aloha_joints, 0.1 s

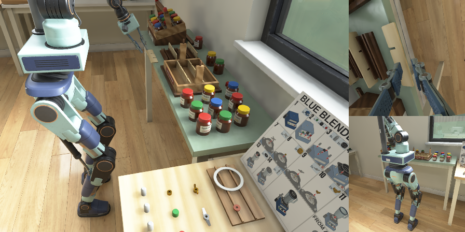R joints -86 41 -34 129 49 -2 100, 364 312 853, 47 4 -88, -88 -5 -47, 24. Torso joints 381. Base. Camera 263 -1040 1395, 18 78 -60, 98 -19 4
[-1.502, 0.723, -0.590, 2.256, 0.859, -0.040, 1.738, 0.17, 0.381, 0.000, 0.000, 0.000]

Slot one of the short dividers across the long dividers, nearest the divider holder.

[-1.593, 0.780, -0.521, 2.332, 0.936, -0.296, 1.818, 0.17, 0.381, 0.000, 0.000, 0.000]
